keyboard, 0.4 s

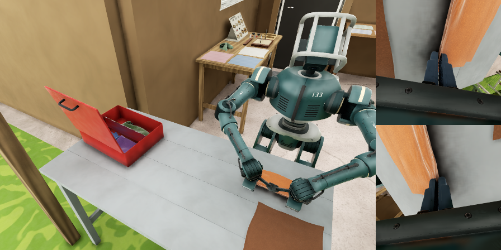R 278 808 634, 26 88 40, -47 48 -74, 4. L 421 808 541, 25 88 41, 47 -48 74, 4. Base. Camera 833, -1 60 80, 100 2 0

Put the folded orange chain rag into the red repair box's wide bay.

R> a2 r4 s4 z18 L> a2 r4 s4 z17
